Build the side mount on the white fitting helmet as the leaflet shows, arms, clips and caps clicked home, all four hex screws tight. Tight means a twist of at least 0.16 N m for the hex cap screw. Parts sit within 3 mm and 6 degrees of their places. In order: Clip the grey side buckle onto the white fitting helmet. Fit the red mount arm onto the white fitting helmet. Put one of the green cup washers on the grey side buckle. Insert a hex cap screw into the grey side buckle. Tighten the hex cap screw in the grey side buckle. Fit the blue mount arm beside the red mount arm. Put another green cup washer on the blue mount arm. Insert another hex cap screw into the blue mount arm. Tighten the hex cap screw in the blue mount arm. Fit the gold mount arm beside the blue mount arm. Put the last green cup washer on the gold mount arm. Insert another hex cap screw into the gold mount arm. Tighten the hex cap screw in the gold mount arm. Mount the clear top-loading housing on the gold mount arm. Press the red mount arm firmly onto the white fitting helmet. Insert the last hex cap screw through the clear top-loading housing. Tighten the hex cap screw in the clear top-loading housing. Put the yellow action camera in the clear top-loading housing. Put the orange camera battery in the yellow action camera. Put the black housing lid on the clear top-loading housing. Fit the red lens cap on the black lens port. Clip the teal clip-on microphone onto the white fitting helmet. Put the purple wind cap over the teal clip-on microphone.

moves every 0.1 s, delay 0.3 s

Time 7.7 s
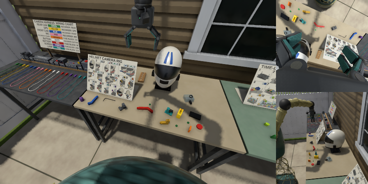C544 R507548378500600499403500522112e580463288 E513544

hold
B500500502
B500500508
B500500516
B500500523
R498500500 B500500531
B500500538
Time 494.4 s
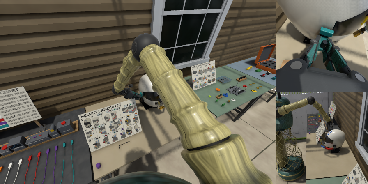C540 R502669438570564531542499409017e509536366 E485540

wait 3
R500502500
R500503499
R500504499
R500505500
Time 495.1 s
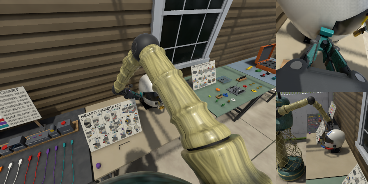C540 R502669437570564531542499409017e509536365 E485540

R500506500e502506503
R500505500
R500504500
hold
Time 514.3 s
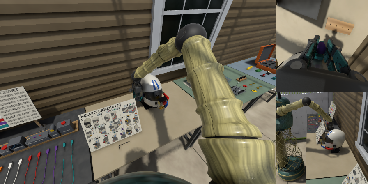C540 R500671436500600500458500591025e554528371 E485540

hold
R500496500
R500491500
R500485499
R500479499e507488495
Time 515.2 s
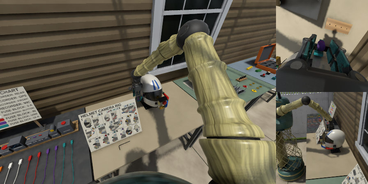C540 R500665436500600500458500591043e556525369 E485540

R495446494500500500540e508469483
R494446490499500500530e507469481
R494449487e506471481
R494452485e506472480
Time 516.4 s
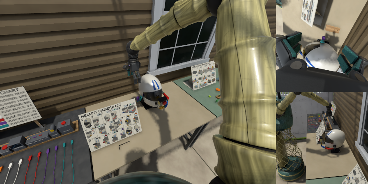C540 R494612426500600500457500591112e564493350 E485540

hold
hold
R499500499
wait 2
R500500500
hold
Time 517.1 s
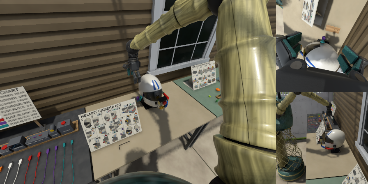C540 R494611426500600500457500591112e564493350 E485540

hold
hold
hold
hold
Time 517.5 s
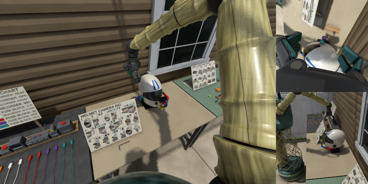C540 R494611426500600500457500591112e564493350 E485540

hold
hold
hold
hold
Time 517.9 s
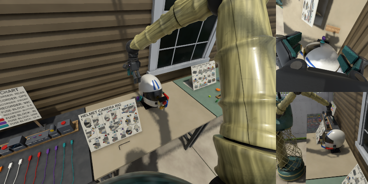C540 R494611426500600500457500591112e564493350 E485540

done
